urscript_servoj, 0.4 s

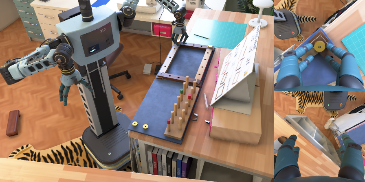R joints 114 69 -86 110 108 -111 -45, 401 -300 1218, 0 0 -100, 0 100 0, 112, tips 19 -66 131, 19 66 131, -19 66 131, -19 -66 131. L joints 61 130 -94 112 -81 59 58, 169 583 968, 0 0 -100, 20 98 0, 33, tips 19 25 131, 19 -25 131, -19 -24 131, -19 24 131. Torso joints 768. Base. Camera 1314 -574 2049, -61 40 -69, 62 78 -9
servoj([1.9979, 1.1983, -1.5094, 1.9243, 1.8920, -1.9422, -0.7789]) # right
rq_move(0) # right
set_thumb([0.019, -0.066, 0.131]) # right
set_index([0.019, 0.066, 0.131]) # right
set_middle([-0.019, 0.066, 0.131]) # right
set_ring([-0.019, -0.066, 0.131]) # right
servoj([1.0660, 2.2776, -1.6340, 1.9635, -1.4197, 1.0381, 1.0070]) # left
rq_move(179) # left
set_thumb([0.019, 0.025, 0.131]) # left
set_index([0.019, -0.025, 0.131]) # left
set_middle([-0.019, -0.024, 0.131]) # left
set_ring([-0.019, 0.024, 0.131]) # left
set_torso([0.768])
set_base([0.000, 0.000, 0.0000])

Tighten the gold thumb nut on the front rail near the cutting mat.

servoj([1.9997, 1.1967, -1.5084, 1.9221, 1.8938, -1.9450, -0.7786]) # right
servoj([0.9948, 2.2636, -1.6143, 1.8873, -1.3423, 1.0048, 2.0358]) # left
rq_move(202) # left
set_thumb([0.019, 0.020, 0.131]) # left
set_index([0.019, -0.019, 0.131]) # left
set_middle([-0.019, -0.020, 0.131]) # left
set_ring([-0.019, 0.019, 0.131]) # left
set_torso([0.767])
